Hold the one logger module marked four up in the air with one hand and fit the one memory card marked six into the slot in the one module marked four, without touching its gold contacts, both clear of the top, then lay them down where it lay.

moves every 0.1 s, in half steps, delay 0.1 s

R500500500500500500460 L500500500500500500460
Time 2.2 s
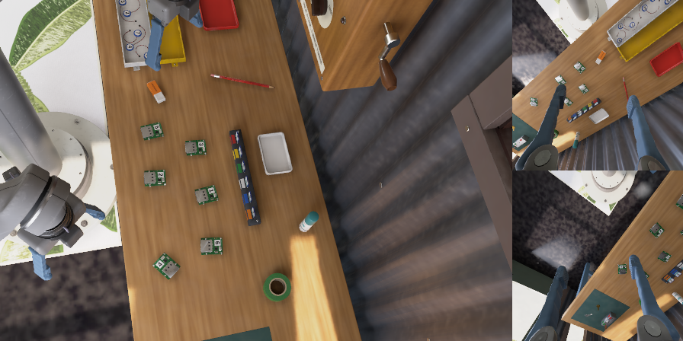C567 R442736307500600500557500582124e364691287 L483719409500600500557500582124e494663492

R506504499499500498460 L504504495500502500460
R515512499498500496460 L510512490500504500460
R536526499494502494500 L526528477500510500500
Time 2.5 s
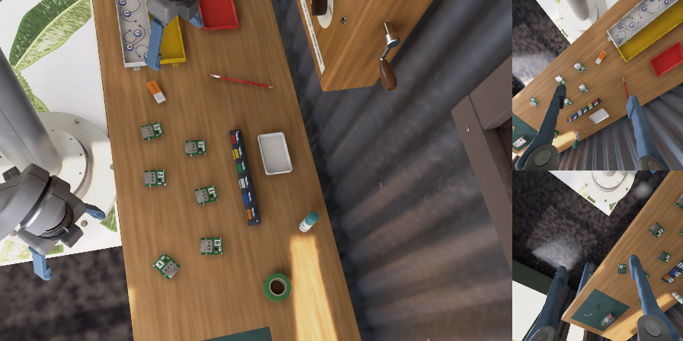C567 R442736307500600500557500582124e364691287 L484719409500600500558500582124e494663492

R559544500492502489460 L544544463500518500460
R582560501487504484468 L560562447500524500460
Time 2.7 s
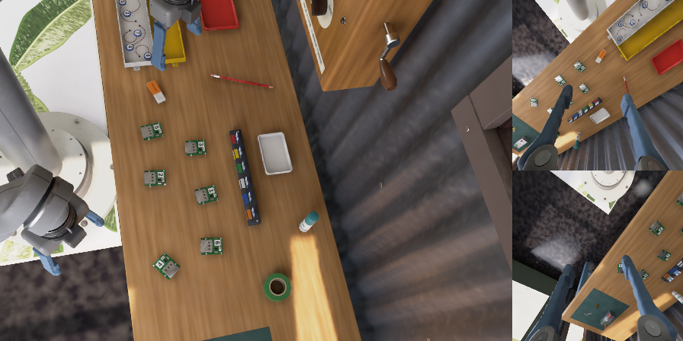C567 R445738307502600499558500582085e365693288 L485721408500600500559500580087e495664490

R600574500485504481500 L571574434500530500460
R611580499483504477500e555582559 L579582428499532498460
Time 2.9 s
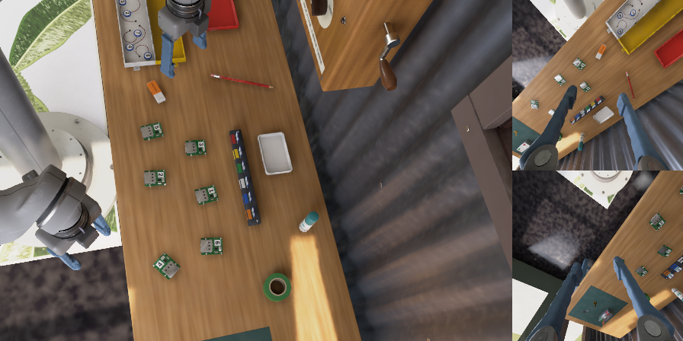C567 R451742307505600496558500581055e369697291 L490726404500600500565500576084e496667487

R615584499482504475500 L583586426499534498460
R613586498482504475500 L584588423497534499473
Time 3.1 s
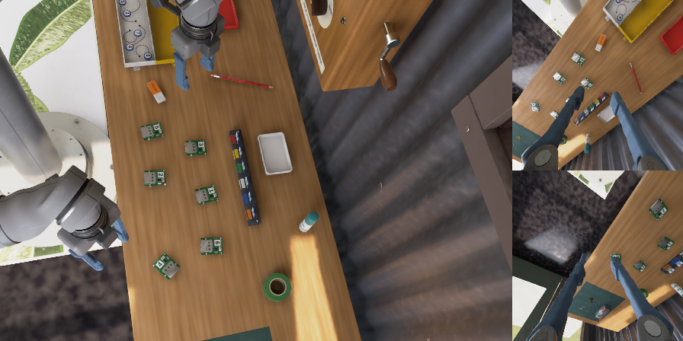C567 R460749307510599491560501580053e374703295 L496732398499600501571500570045e498671481

R604584499482504475500 L584588423497536499500
R589580500483504477500 L584590423496536497500
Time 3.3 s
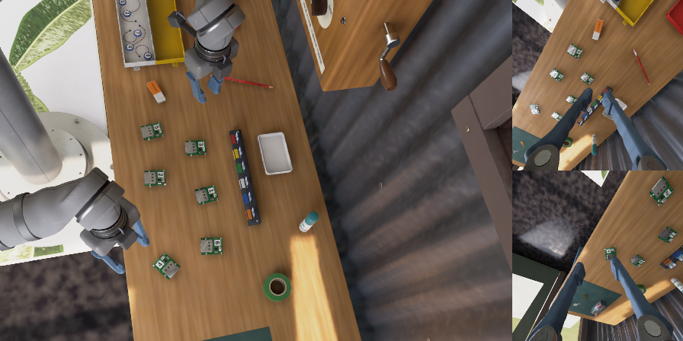C567 R470756307516598487561501579053e379710301 L503740391499600501578500563018e499676474

R570576499485504481500 L582588424498536496500
R549570498488502482500 L577588429498534496500
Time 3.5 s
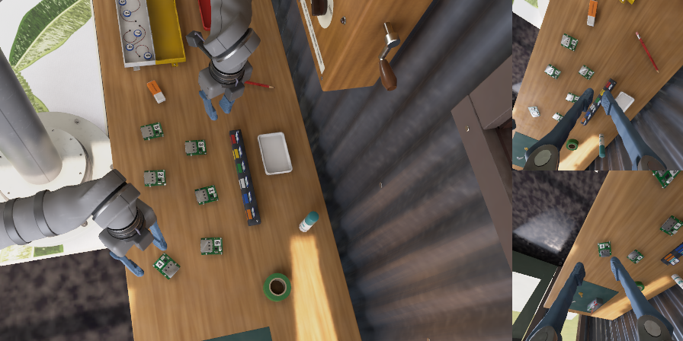C567 R478763307522596482562501579053e382714306 L510747385498600501584501554018e499681467

R531566499490502485500 L572584436498532496500
R518554499492502489500 L560582447498530496500
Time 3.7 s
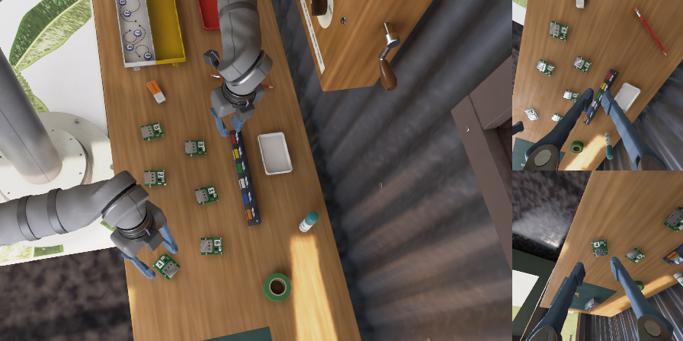C567 R483770307526594478563501578053e384717309 L517755378498600501589501545018e498686459

R512540501495500491500 L546576459498528496500
R506524499496500493500 L532570471498526496500
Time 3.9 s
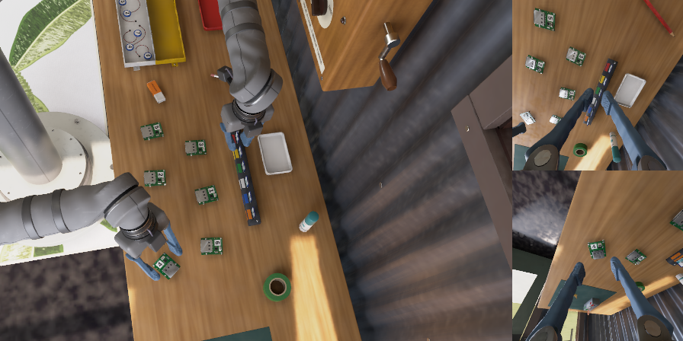C567 R485775307529593476563501578053e383720311 L523762373499600501593501537018e497691452

L521562480498522496500
R502504499 L513548486498518496500
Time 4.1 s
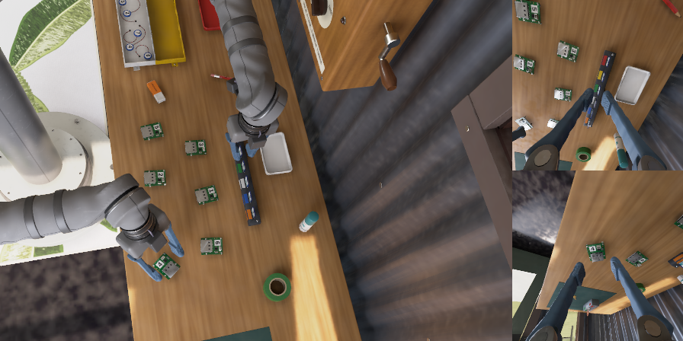C567 R485777306531592475563500578053e383721311 L526768371499600501596501529018e495695447

L509534491499512498500
R500502500 L506518494
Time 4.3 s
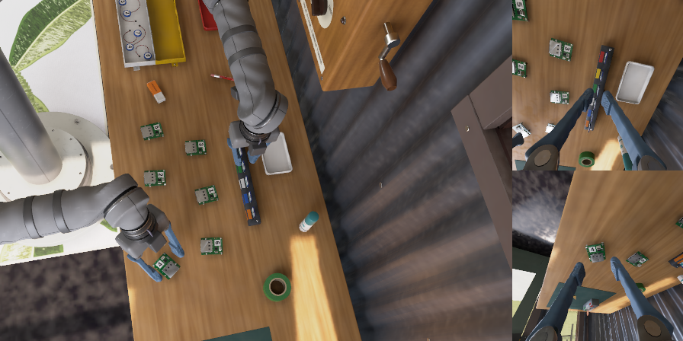C567 R485778306531591474563500578053e382721311 L527773370499600501597501524018e494697445

hold
hold
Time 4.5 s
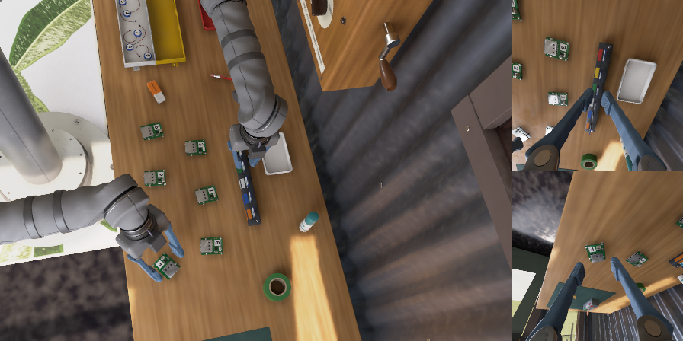C567 R485778306532591474563500578053e382721311 L527775369499600501598500521018e494698444

hold
L500502500
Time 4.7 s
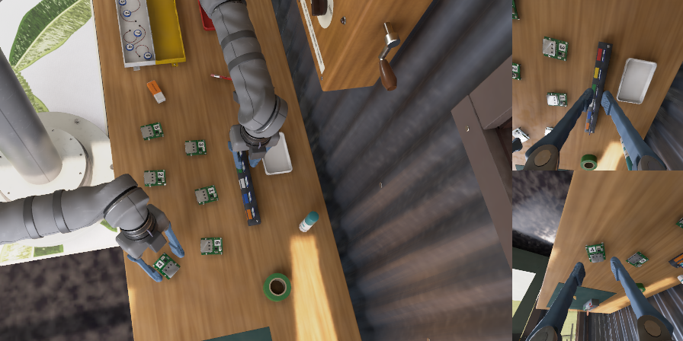C567 R485778306532591474563500578053e382721311 L528775369500600501598500521018e494699444

R500504500 L500504500
R500512500 L500510500
R500524500 L499518498
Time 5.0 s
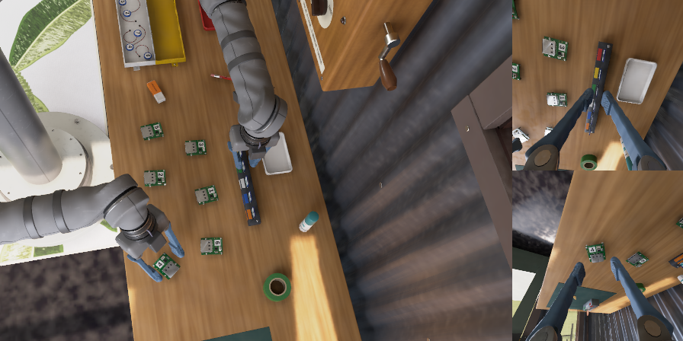C567 R485778306532591474563500578053e382722311 L528775369500600501598500521018e494699444

R500534500 L499526498
R500536500 L499528498
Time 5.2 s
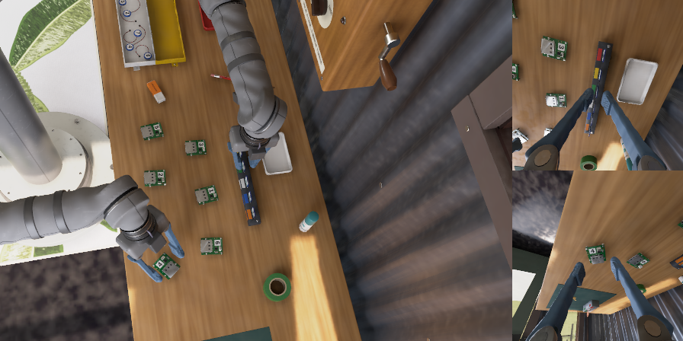C567 R485780306532591474563500578053e382722312 L528777369500600501598500521018e493699444

R500534500 L500524500
R501524502 L500518500
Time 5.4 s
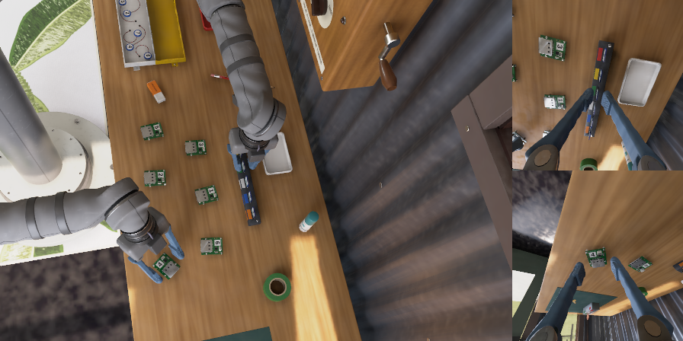C567 R485783306531591474563500577053e382723312 L528779369500600501598500521018e493701443

R500516500 L500512500
L500508500
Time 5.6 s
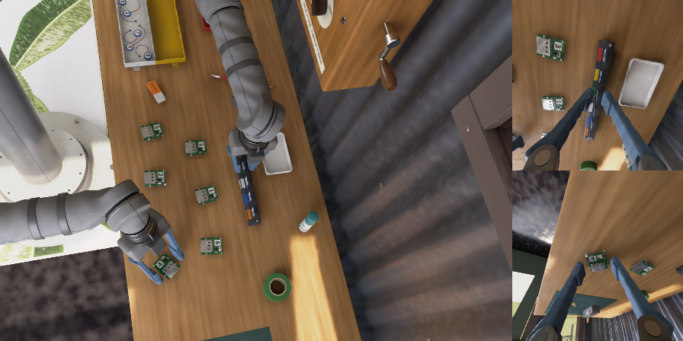C567 R485785306531591474563500577053e382724313 L528781369500600501598500521018e492702443

R500504500
hold
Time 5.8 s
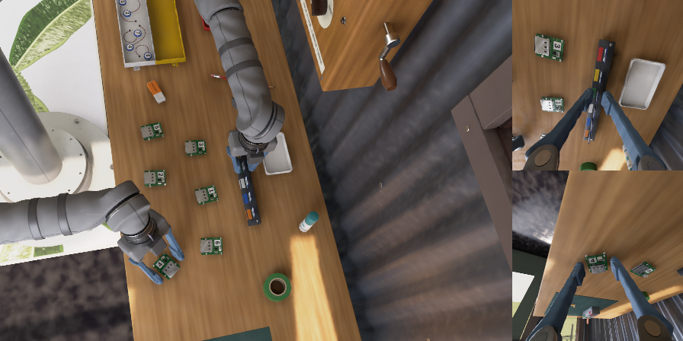C567 R485786306532591474563500578053e382724313 L528782369500600501598500521018e492702443

R500500500500500500460 L500500500500500500482
R500500500500500500460
R500500500500500500460
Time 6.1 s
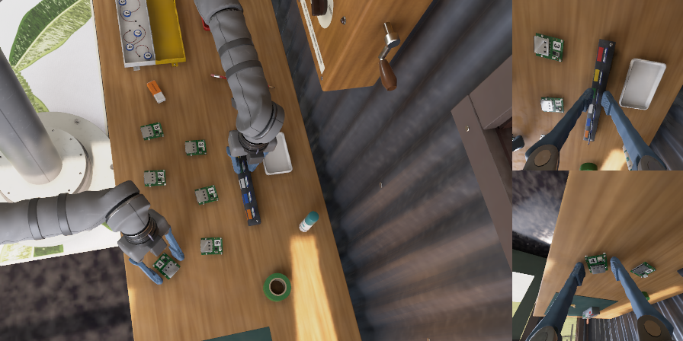C567 R485786306532591474563500578053e382724313 L528782369500600500598500521018e492702443

hold
R500500500500500500460
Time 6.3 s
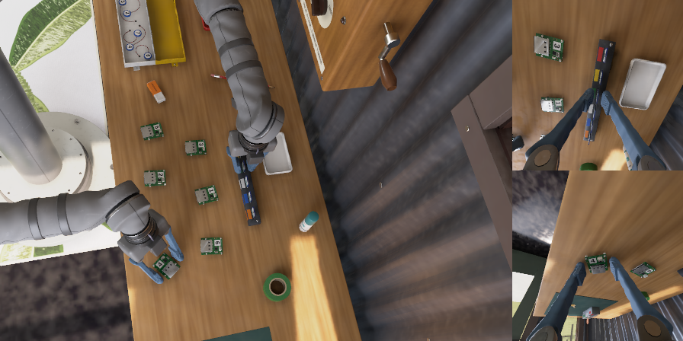C567 R485786306532591474563500578041e382724313 L527782369500600501598500521007e492702443

R500500500500500500490
R500500500500500500490
R500500500500500500490
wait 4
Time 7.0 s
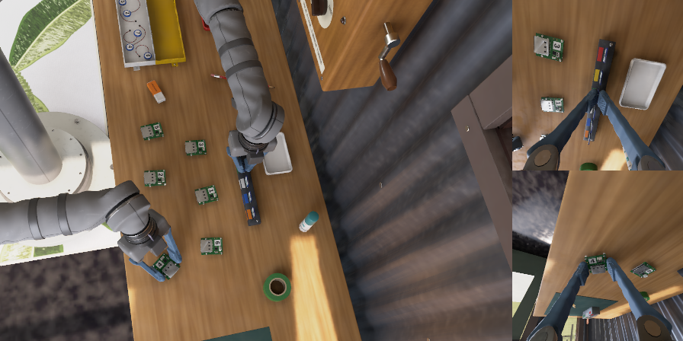C567 R485786306532591474563500578038e382724313 L528782369500600501598500521001e492702443

R500494500 L500494500
R500484500 L500488500
R500466500 L500474500
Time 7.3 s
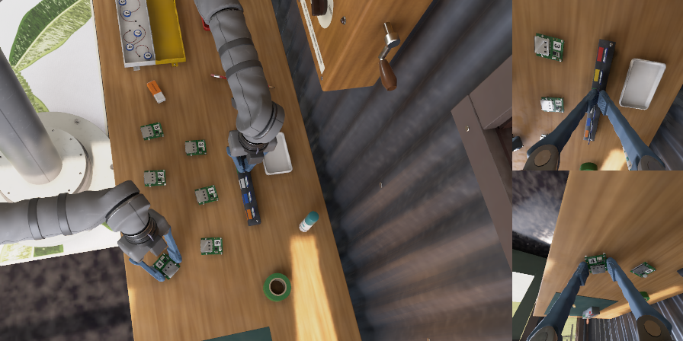C567 R485786306532591474563500578038e382724313 L528781369500600500598500521001e492702443

R499454503499498498500 L497462499498502501500
R493448508497494495500 L490450494497502504500
